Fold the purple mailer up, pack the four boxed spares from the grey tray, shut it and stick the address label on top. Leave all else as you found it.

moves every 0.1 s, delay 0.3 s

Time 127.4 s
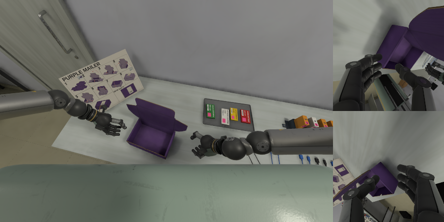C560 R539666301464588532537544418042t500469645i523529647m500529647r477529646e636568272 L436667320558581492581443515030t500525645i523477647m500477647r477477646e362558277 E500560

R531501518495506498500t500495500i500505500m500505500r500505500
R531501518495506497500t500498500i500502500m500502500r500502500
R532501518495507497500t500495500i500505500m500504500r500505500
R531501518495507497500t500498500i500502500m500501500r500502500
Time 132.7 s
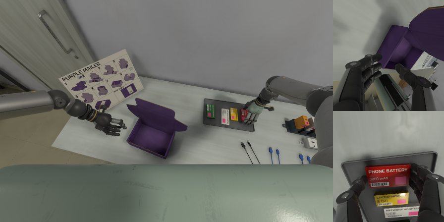C560 R633695355499600498478498402100t500441646i523559647m500559647r477558647e613576300 L436666320558581492581443515030t500525645i523477647m500477647r477477646e362558277 E500560

Rt500515501i500492501m500493501r500492501
Rm500494500
Rr500495500
Ri500495500m500495500r500495500
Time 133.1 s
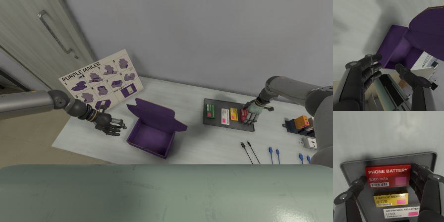C560 R633695355499600498478498402097t500441645i523557647m500556647r477556647e613576300 L436666320558581492581443515030t500525645i523477647m500477647r477477646e361558277 E500560

Rt500513501i500494500m500494501r500494500
Rt500514500
Rm500493500r500493500
hold
R500497496
R500490497
R499473498
R496452497500501500500
R485448489500504500500e529461481
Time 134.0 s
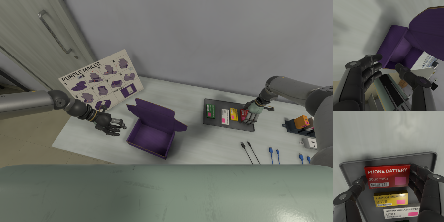C560 R633694354499600497478497402095t500442645i523556647m500555646r477555647e614575300 L436666320558581492581443515030t500525645i523477647m500477647r477477646e361558277 E500560

R466462478500509500500e526471477
R451478471499513500500e519484478
R445489469499515501500e512496485
R444495469500515501500e508500488
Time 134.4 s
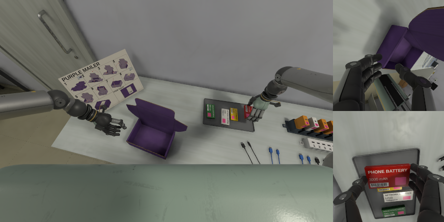C560 R625675350499600497472497404095t500442645i523556647m500555646r477555647e626561291 L436666320558581492581443515030t500525645i523477647m500477647r477477646e361558277 E500560

R445497469500515501500e504503493
R444497468500515501500e500505499
R445497468500515501500e497504504
R445497468499515501500e494506508
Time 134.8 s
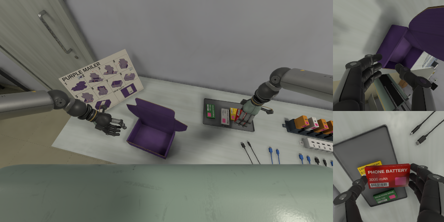C560 R601673337498600497451497413095t500442645i523556647m500555646r477555647e631560284 L436667320558581492581443515030t500525645i523477647m500477647r477477646e361558277 E500560

R444496468499515501500e491508512
R446497468500515500500
R445497468500515500500
R445496469500515501500
